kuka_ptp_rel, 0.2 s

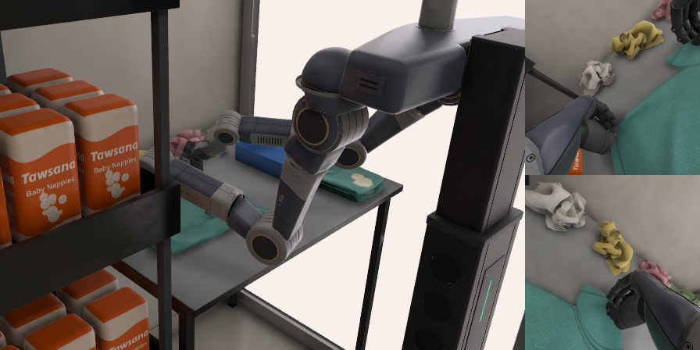R joints -20 49 -24 43 -9 -58 44, 649 54 814, 5 0 -100, 100 0 5, 1, tips 16 44 120, 21 59 123, 4 61 123, -12 61 122, -28 63 110. L joints 4 24 14 79 7 -64 -20, 584 293 813, 5 0 -100, -100 0 -5, 0, tips 16 -44 120, 21 -59 123, 4 -59 124, -12 -59 122, -27 -61 109. Torso joints 593. Base. Camera -494 977 1560, 62 -65 -44, -70 -71 6

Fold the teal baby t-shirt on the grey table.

R: PTP_REL {A1 0.04, A2 -0.09, A3 0.00, A4 0.19, A5 -0.01, A6 -0.10, A7 -0.03}
R: GRIP(0.0)
R: SET_thumb({thumb_x 0.4, thumb_y 2.6, thumb_z 0.5})
R: SET_index({index_x 0.1, index_y -1.9, index_z -0.2})
R: SET_middle({middle_x 0.0, middle_y -1.4, middle_z 0.0})
R: SET_ring({ring_x 0.0, ring_y -2.9, ring_z 0.0})
L: PTP_REL {A1 0.09, A2 -0.26, A3 0.04, A4 0.41, A5 0.13, A6 -0.19, A7 -0.13}
L: SET_thumb({thumb_x 0.1, thumb_y -1.4, thumb_z -0.3})
L: SET_index({index_x 0.4, index_y 1.9, index_z 0.2})
L: SET_middle({middle_x 0.0, middle_y 1.6, middle_z -0.7})
L: SET_ring({ring_x 0.0, ring_y 1.7, ring_z 0.0})
L: SET_little({little_x 0.0, little_y 1.6, little_z 0.0})
